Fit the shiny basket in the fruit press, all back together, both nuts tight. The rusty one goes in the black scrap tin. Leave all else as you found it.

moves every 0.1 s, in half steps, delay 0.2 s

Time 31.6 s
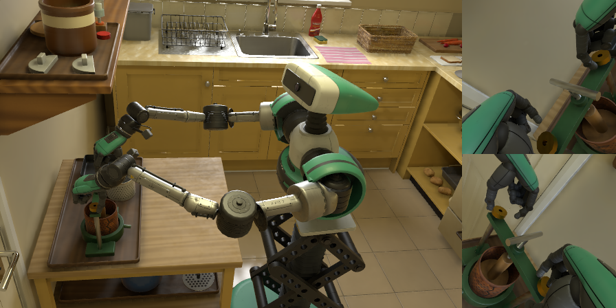C533 R408718538490599493422488438023t515520624i515572625m507544574r490540566l478539560e496696604 L408716500489599504594512469032t510489624i515427625m507456574r490460566l479461560e513684460

R464502530499500502500 L557504454t502495500e540506419
R467502532499500504500 L527498447t499500500
R495500530t498508499 L496500449t498502500
R537502534500500500500 L488502440
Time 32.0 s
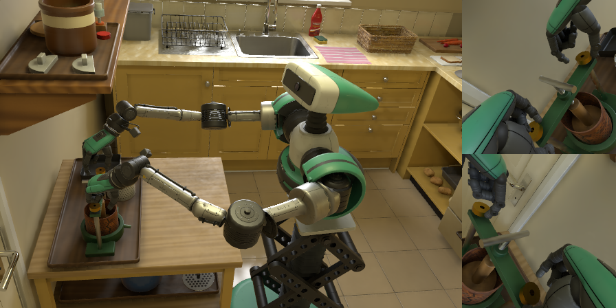C533 R400718542490599492422487439027t515516625i515574625m507544574r490540566l478539560e495692598 L417716498488599504594513469024t517478624i517422626m507456574r490460566l479461560e519684449

R552502528t500501500 L496502449i498510499
R535498511501500498500 Li499512499
L505496494i500505500
Ri500497500 Li500500501
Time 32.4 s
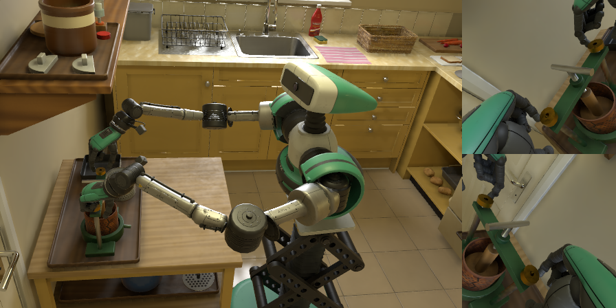C533 R406718547489599492422487439025t514520624i515576625m507544574r490540566l478539560e497697609 L415716489488599504594512470023t515480624i515427625m507456574r490460566l479461560e520685447

hold
Ri501495500 Li500498500
Ri501495500
R505498497i501495500 L500498500
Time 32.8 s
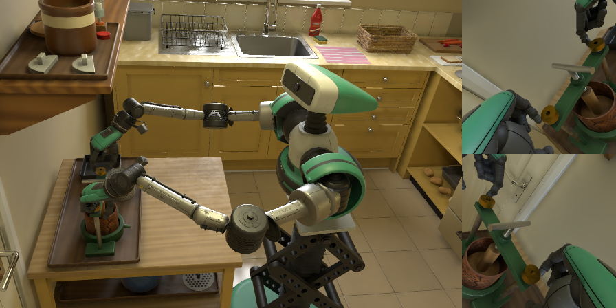C533 R406718547490599492422488439025t514520624i514576625m507544574r490540566l478539560e497697609 L415716489488599504594512470024t515480624i515427626m507456574r490460566l479461560e520685447

R513498488 L474498515
R522500474i502494500 L443498536
R531500466 L451498548
R536502470500500500500i503488499 L485498548
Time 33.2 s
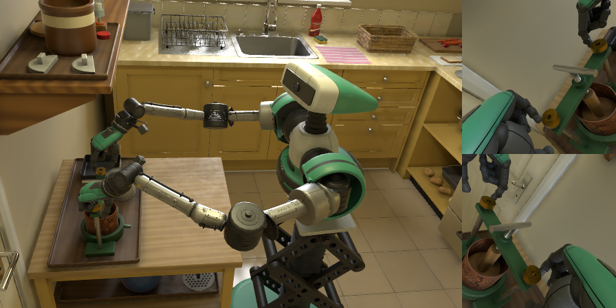C533 R407718545490599492422487439027t514520624i513581626m507544574r490540566l478539560e497698609 L410716492489599504594512469024t515480624i515426625m507456574r490460566l479461560e516684454

R506498487500516500500i502487498 L508496546
R466498500500534500500i500492498 L511496549t505494500
R455498506500532500500i499498499 L528498526t506492500
Ri499500500 L550502487t504492500e533498433
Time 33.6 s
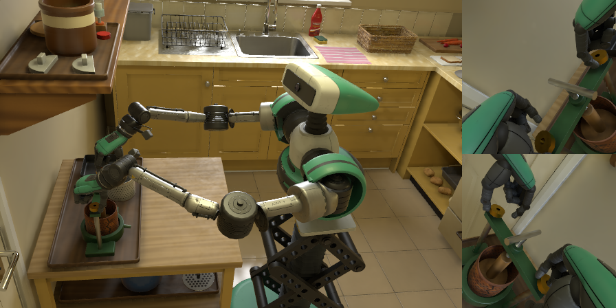C533 R409718540489599493416487447021t514520624i517569625m507544574r490540566l478539560e497698607 L409716500488599504594512470029t513485625i515426625m507456574r490460566l479461560e514684459

Ri499500500 L546502458t500499500
R504496498i499503501 L522496453
Ri499504501 L500496453i500501500
L493502452t499501500
